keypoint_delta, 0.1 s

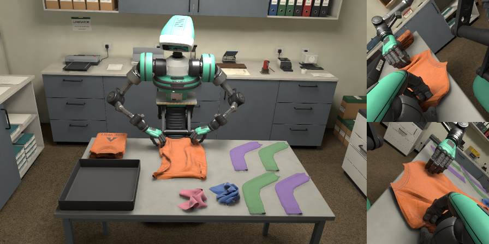R -124 998 1711, 17 99 -1, 98 -17 -4, 15, tips 16 38 121, 21 66 124, 4 70 124, -12 70 122, -27 72 109. L 124 997 1755, -18 98 0, 98 18 -3, 17, tips 16 -37 121, 21 -66 124, 4 -71 124, -13 -70 122, -28 -72 110. Base. Camera 1012, 1 44 90, 100 -3 0

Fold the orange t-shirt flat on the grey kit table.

R500500500508498499492501500t499497500i501499500m500498500r500499500l500499500 L500500500513502499486497500t499514503i500496502m500499501r500499500l500499500 B500500500
